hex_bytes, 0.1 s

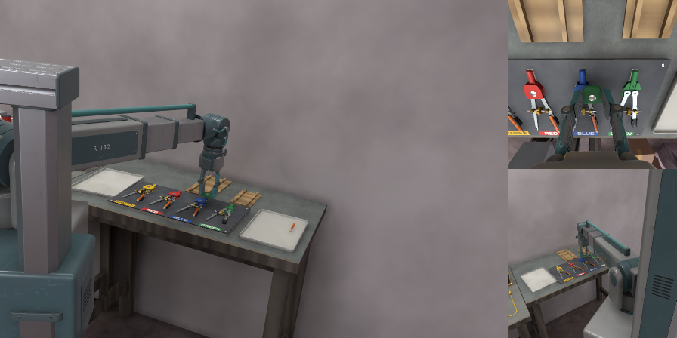R -83 547 1368, -1 100 0, 96 1 -28, 33. Base. Camera 607, 4 31 95, 99 -13 0

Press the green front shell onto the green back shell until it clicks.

7E78D981480180080FC26800800800
